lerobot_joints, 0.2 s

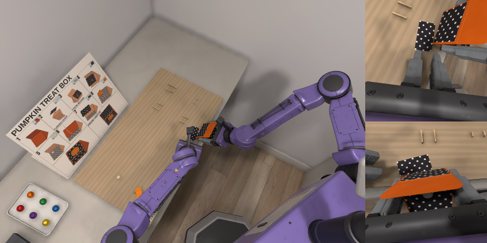R joints 102 36 43 118 2 53 80, 518 -102 50, 68 24 -69, 48 -86 17, 77. L joints 67 38 87 107 -121 -48 -135, 510 -12 59, 42 -52 -74, -78 -63 0, 18. Torso joints 817. Base. Camera 219 327 1074, 34 -32 -88, -56 -83 8
{"right_j1.pos": 102.5, "right_j2.pos": 35.8, "right_j3.pos": 42.5, "right_j4.pos": 118.4, "right_j5.pos": 1.6, "right_j6.pos": 53.2, "right_j7.pos": 79.9, "right_grip.pos": 82, "left_j1.pos": 67.2, "left_j2.pos": 37.8, "left_j3.pos": 86.9, "left_j4.pos": 107.3, "left_j5.pos": -121.1, "left_j6.pos": -48.2, "left_j7.pos": -135.4, "left_grip.pos": 19, "t1.pos": 816.8, "forward.pos": 0.0, "left.pos": 0.0, "turn_left.pos": 0.0}

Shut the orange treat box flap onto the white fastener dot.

{"right_j1.pos": 101.6, "right_j2.pos": 35.8, "right_j3.pos": 42.9, "right_j4.pos": 117.8, "right_j5.pos": -0.1, "right_j6.pos": 53.3, "right_j7.pos": 80.7, "right_grip.pos": 76, "left_j1.pos": 67.3, "left_j2.pos": 37.8, "left_j3.pos": 86.9, "left_j4.pos": 107.1, "left_j5.pos": -121.0, "left_j6.pos": -48.0, "left_j7.pos": -135.6, "left_grip.pos": 19, "t1.pos": 816.7, "forward.pos": 0.0, "left.pos": 0.0, "turn_left.pos": 0.0}
